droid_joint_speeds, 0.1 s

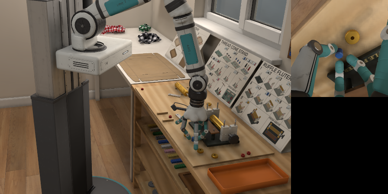R joints -7 55 107 0 18 -31, 533 59 33, 0 0 -100, 79 61 0, 27, tips 0 -20 147, 111 -36 131, 13 18 147, -13 18 147, -111 -36 131. Torso joints 766. Base. Camera 838 -1255 792, -35 85 -40, 92 39 3

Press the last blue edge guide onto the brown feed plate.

[0.00, 0.00, 0.00, 0.00, 0.00, 0.00, 0.90, 0.000, 0.016, 0.001, 0.000, 0.000, 0.000, -0.001, -0.012, -0.001, 0.009, -0.013, -0.001, 0.000, 0.000, 0.000, 0.000, 0.000, 0.000, 0.00]
